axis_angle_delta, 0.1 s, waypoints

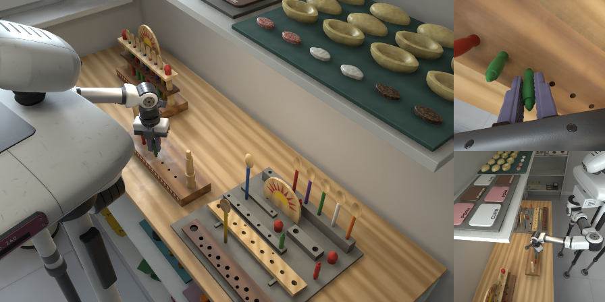R 587 214 85, 0 0 -100, 55 -84 0, 14. Base. Camera -81 -675 1101, 55 47 -69, 65 -76 0

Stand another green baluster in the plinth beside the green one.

position: 0.0 0.0 -1.2; rotation: 0.40 0.45 0.80 0.4; gripper: 0.0
base: -0.1 0.0 0.0
